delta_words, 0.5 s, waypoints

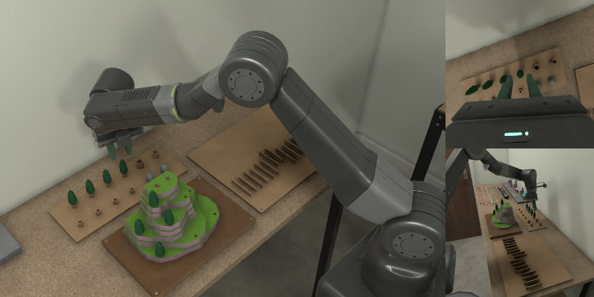R -259 883 933, -10 98 17, 87 0 49, 30. Base. Camera 972, 0 68 73, 100 1 0

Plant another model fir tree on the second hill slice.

R down 44 B500500500
